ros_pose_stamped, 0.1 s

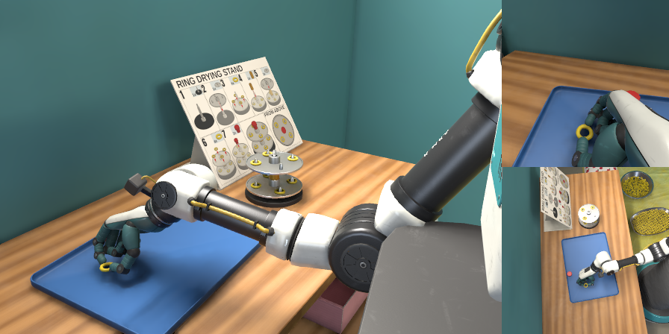R 633 -130 19, 17 53 -83, 95 -30 0, 10, tips 18 29 106, 18 63 108, 7 44 69, -10 40 62, -21 39 56. Base. Camera 137 380 502, 36 -85 -39, -92 -39 0
pose: {position: {x: 0.6333, y: -0.1303, z: 0.0186}, orientation: {x: -0.771, y: -0.566, z: -0.236, w: 0.173}}
gripper: {position: 0.0100}
thumb: {thumb_x: 0.0179, thumb_y: 0.0287, thumb_z: 0.1065}
index: {index_x: 0.0176, index_y: 0.0634, index_z: 0.1082}
middle: {middle_x: 0.0067, middle_y: 0.0440, middle_z: 0.0694}
ring: {ring_x: -0.0101, ring_y: 0.0400, ring_z: 0.0618}
little: {little_x: -0.0208, little_y: 0.0390, little_z: 0.0555}
base: {forward: 0.0000, left: 0.0000, turn_left: 0.000}

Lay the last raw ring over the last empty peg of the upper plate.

pose: {position: {x: 0.6165, y: -0.1662, z: 0.0326}, orientation: {x: -0.807, y: -0.513, z: -0.246, w: 0.158}}
gripper: {position: 0.0070}
thumb: {thumb_x: 0.0179, thumb_y: 0.0296, thumb_z: 0.1054}
index: {index_x: 0.0180, index_y: 0.0595, index_z: 0.1065}
middle: {middle_x: 0.0067, middle_y: 0.0440, middle_z: 0.0670}
ring: {ring_x: -0.0102, ring_y: 0.0401, ring_z: 0.0606}
little: {little_x: -0.0209, little_y: 0.0400, little_z: 0.0542}
base: {forward: 0.0001, left: -0.0001, turn_left: 0.000}
